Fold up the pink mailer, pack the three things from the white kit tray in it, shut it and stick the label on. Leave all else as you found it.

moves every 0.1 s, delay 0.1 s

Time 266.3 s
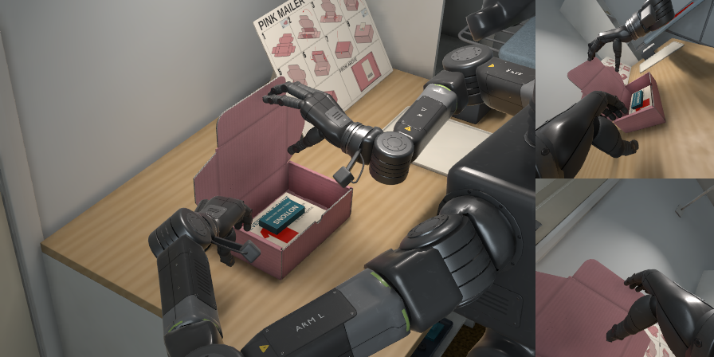C536 R511700569429547552462412528092t516494625i521600626m504601625r487601622l472600605e603692599 L493730518515592536468539414052t515487625i521419625m504420625r488419622l473417609e493693406

R491496509511500515500t500499500i500500499l500501500 L504510514502509500500t500503500i500499500m500499500
R495497506507500509500t500503501i500499500 L505511514501509500500t500502500m500499500
R499498502503500504500t500498499i500502500 L505510514501509500500
Ri500501500 L505510514501509500500
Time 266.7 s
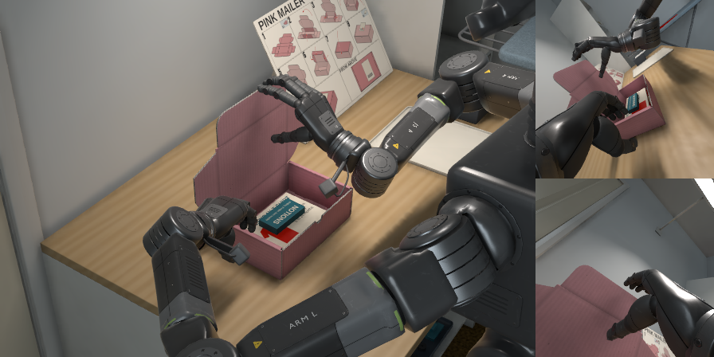C536 R507698572423526558479403515089t515495625i521599625m504600625r487600622l472600605e602695598 L494734524520591536457541419050t515486625i521421625m504420625r488419622l473417609e491699414

L504510514501509500500
L504511512501508500500
L503512508501506500500
L502513504
